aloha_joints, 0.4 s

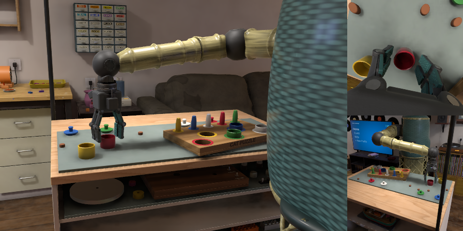R joints 88 10 83 88 88 82 -98, 719 185 51, 0 0 -100, -6 -100 0, 66. Torso joints 622. Camera -240 675 380, 76 -61 -24, -62 -79 2
[1.538, 0.171, 1.443, 1.537, 1.542, 1.433, -1.710, 0.59, 0.622]

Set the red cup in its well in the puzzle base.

[1.535, 0.169, 1.440, 1.534, 1.539, 1.429, -1.710, 0.59, 0.622]
